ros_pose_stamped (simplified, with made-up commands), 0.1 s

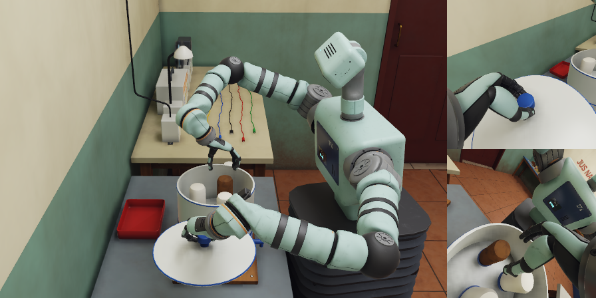R 410 -85 325, 1 0 -100, -100 0 -1, 62, tips 13 3 105, 18 77 106, 4 78 105. L 517 305 367, -18 -47 -86, -93 36 0, 27, tips 13 -19 104, 17 -58 105, 3 -58 105. Base. Camera 615 1195 1081, -14 -87 -47, -99 16 0
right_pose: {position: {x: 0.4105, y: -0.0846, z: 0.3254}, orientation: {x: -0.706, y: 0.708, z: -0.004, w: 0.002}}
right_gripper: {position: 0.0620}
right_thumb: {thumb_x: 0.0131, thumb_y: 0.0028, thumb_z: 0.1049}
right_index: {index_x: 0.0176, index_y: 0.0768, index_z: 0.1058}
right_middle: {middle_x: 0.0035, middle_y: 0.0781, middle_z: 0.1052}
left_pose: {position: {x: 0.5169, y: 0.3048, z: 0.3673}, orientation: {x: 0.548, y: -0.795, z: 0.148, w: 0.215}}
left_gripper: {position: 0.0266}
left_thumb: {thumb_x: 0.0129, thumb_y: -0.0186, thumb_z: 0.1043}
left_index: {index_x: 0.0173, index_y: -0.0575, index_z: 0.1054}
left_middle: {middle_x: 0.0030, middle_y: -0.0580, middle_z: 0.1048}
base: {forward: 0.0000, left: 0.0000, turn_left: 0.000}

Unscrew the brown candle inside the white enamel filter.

right_pose: {position: {x: 0.4016, y: -0.0967, z: 0.2909}, orientation: {x: -0.595, y: 0.804, z: -0.001, w: 0.001}}
right_gripper: {position: 0.0566}
right_thumb: {thumb_x: 0.0131, thumb_y: 0.0050, thumb_z: 0.1044}
right_index: {index_x: 0.0176, index_y: 0.0763, index_z: 0.1059}
right_middle: {middle_x: 0.0035, middle_y: 0.0756, middle_z: 0.1052}
left_pose: {position: {x: 0.5166, y: 0.3035, z: 0.3683}, orientation: {x: 0.548, y: -0.795, z: 0.148, w: 0.215}}
left_gripper: {position: 0.0120}
left_thumb: {thumb_x: 0.0152, thumb_y: -0.0346, thumb_z: 0.1002}
left_index: {index_x: 0.0169, index_y: -0.0461, index_z: 0.1023}
left_middle: {middle_x: 0.0037, middle_y: -0.0537, middle_z: 0.1033}
